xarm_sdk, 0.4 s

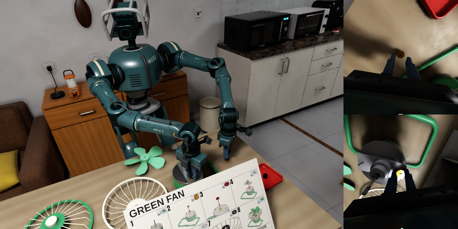R 620 -115 94, 0 0 -100, 97 23 0, 20. L 585 124 46, 0 0 -100, 42 -91 0, 29. Base. Camera 1110 -497 759, -72 46 -52, 58 81 -9
right.set_servo_cartesian([619.9, -114.5, 93.6, 179.8, 0.2, 103.6])
right.set_gripper_position(156)
left.set_servo_cartesian([584.8, 124.2, 45.8, -179.7, 0.1, 25.1])
left.set_gripper_position(220)
base.move(0.0, 0.0, 0.0)

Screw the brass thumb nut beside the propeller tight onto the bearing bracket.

right.set_servo_cartesian([619.5, -113.6, 92.5, 180.0, -0.4, 52.2])
right.set_gripper_position(2)
left.set_servo_cartesian([584.7, 124.3, 45.9, -179.7, 0.1, 25.1])
base.move(-0.1, 0.1, 0.0)
